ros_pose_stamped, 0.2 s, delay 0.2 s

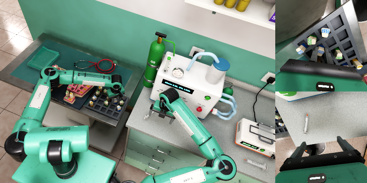R 512 -265 256, 0 0 -100, 0 -100 0, 110. L 636 63 44, -1 0 -100, -73 68 1, 22. Camera -79 -243 1248, 57 13 -81, 36 -93 11
right_pose: {position: {x: 0.5121, y: -0.2649, z: 0.2565}, orientation: {x: -1.000, y: 0.000, z: 0.001, w: 0.000}}
right_gripper: {position: 0.1100}
left_pose: {position: {x: 0.6358, y: 0.0627, z: 0.0440}, orientation: {x: 0.400, y: -0.916, z: -0.003, w: 0.006}}
left_gripper: {position: 0.0215}

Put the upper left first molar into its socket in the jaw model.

right_pose: {position: {x: 0.5120, y: -0.2650, z: 0.2565}, orientation: {x: -1.000, y: 0.000, z: 0.001, w: 0.000}}
left_pose: {position: {x: 0.6370, y: 0.0715, z: 0.0849}, orientation: {x: 0.424, y: -0.906, z: -0.003, w: 0.007}}
left_gripper: {position: 0.0175}
